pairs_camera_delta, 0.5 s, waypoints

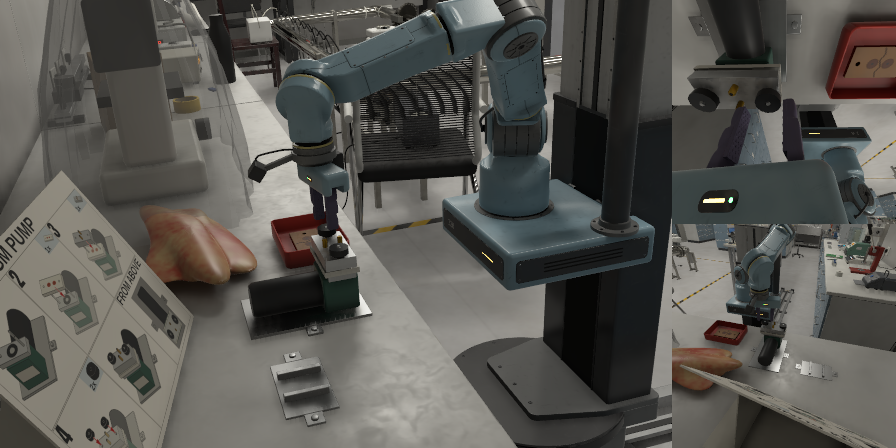R -25 -18 1140, 9 92 39, -43 -32 84, 40. Camera 570, -8 -91 -40

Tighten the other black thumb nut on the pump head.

position x=-7 y=+7 z=-16 rotation rx=-5.9 ry=-61.5 rz=-26.1
